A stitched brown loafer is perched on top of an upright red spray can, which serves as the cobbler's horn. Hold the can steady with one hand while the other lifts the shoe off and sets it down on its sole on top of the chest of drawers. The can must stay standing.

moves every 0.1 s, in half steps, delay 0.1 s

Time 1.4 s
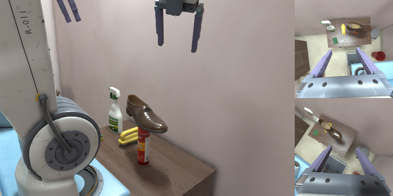C518 R522510393510585552591513461080e455459317 L431494465528594521566497425080e405459383

hold
R498502504500498500500 L502508499496498498500
R497508510500496500500 L505520496492494496500
R494520522500490500500 L511544494481486492500
R492532533499486498500 L517570490469476488500
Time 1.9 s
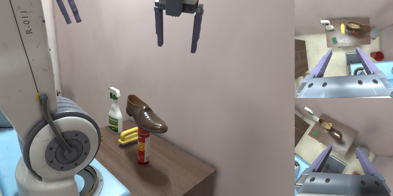C518 R521511394509585552592513462080e456459318 L432497464529594518568492427080e405459383

R489544548499480498500 L525596486458468484500
R486556561499474498500 L532614483450464480500
R482564569499470498500 L537624482446460478500
R479568576500468497500 L540628483443458478500
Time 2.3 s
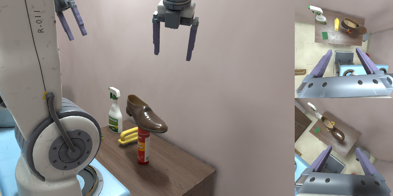C518 R520518402504585552595512473080e460458320 L436511462536593502577472443080e406458387

R479570578500468497500 L540628483442458479500
R478572577499468496500 L541626484440458477500
R478572577499468496500 L539624486443456478500
R478572577499466496500 L538622487443456478500
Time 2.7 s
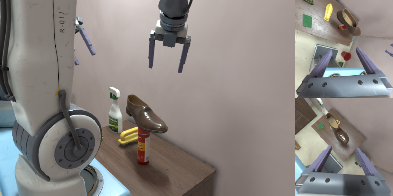C518 R516529414497586551599510490080e469458327 L442532460550585483581448475080e407458398

R479572578500468497500 L536620488444456479500
R480572577500468497500 L534620489443454480500
R478572577502468496500 L533618490443454480500
R479572576501468494500 L532618489444454482500
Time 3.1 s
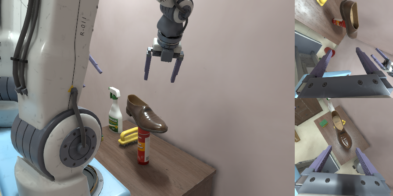C518 R512542428488586549599508511080e479460342 L449554458567568471574436519080e406462421

R478572577501468494500 L532616489444454482500
R479572576501468494500 L533616488444454485500
R478572574502470496500 L537616490444452485500
R478574574502470496500 L542614489443452488500
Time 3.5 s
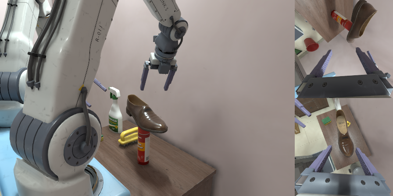C518 R509554441482587547596504529080e486465355 L455573456581551471558441557080e404473444

R477572572502470496500 L548614491443452488500
R477570570504470495500 L555614494443454488500
R480560560504474495500 L563614498443452488500
R483550548502480496500 L570612503446452488500
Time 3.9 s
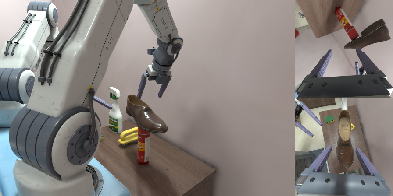C518 R505564451477587544591502542080e489471365 L462589455590538478538458583080e404489460

R488536534502486496500 L577608510449452488500
R491524522502490499500 L585604516453452488500
R494514512 L590594520458454487500
L590580523464458485500
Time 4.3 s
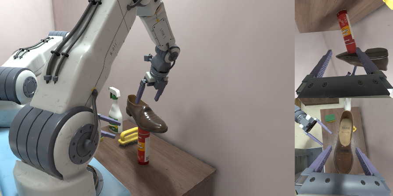C518 R503570456475587543587500550080e491477373 L477608457597525496508486599080e417520475

L578560521472464486500
L562538516482472486500
R500500500 L541520512490482490500
hold
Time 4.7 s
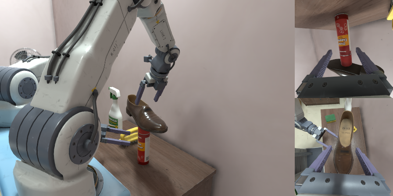C518 R503571457475586543586500550080e491477373 L488617460598518509491499600080e432535474

hold
hold
hold
L503500500
L513500500
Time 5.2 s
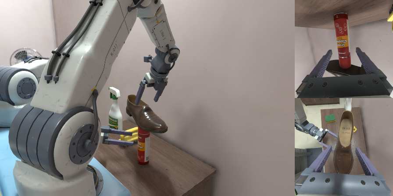C518 R503571457475586543586500550080e491477373 L489617460598518511489500599080e433535473

L527502502
L548504504
L566506508
L579508508
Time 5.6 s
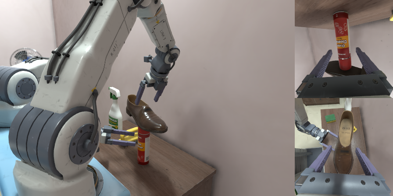C518 R503571457475586543586500550080e491477373 L493617461598518511489500599080e437535472

L583510508
L571510504
L554508505
L532506503
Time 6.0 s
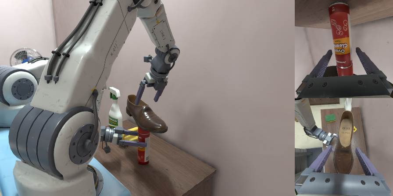C518 R503571457475586543586500550080e491477373 L506619462598518511489500599080e451536465

hold
hold
hold
hold
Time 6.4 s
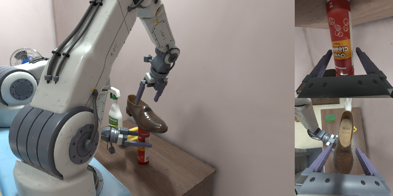C518 R503571457475586543586500550080e491477373 L509620463598518511489500599080e452536464

R498508504 L500498500499500498496
R494518509
R490534517 L500500500500500500496
R486546525
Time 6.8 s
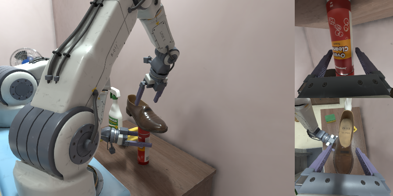C518 R502572458474586543586500550080e491478374 L509620463598517511489500599073e452536464

R484556529 L500500500500500500496
R483558530
R485552526 L500498500500500500496
R490542523
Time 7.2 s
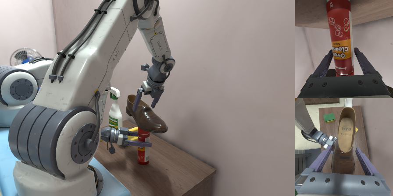C518 R500582463474587543586500550080e492484381 L509620463598517511489500599065e452536464

R492532519 L499500498500500500496
R492526513
R494518509 L499500498500500500496
hold
